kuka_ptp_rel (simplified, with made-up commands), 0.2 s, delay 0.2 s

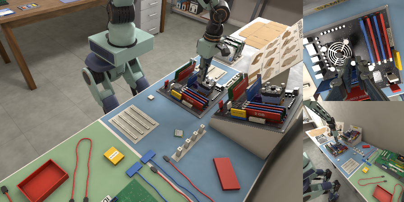R joints 24 28 44 114 -26 48 -143, 457 87 102, 0 0 -100, -4 -100 0, 10. Torso joints 313. Base. Camera 771 -612 630, -47 55 -69, 73 68 5

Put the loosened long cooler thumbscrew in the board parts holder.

PTP_REL {A1 0.73, A2 -0.93, A3 0.71, A4 -0.25, A5 0.89, A6 0.96, A7 -0.77}
GRIP(0.3)
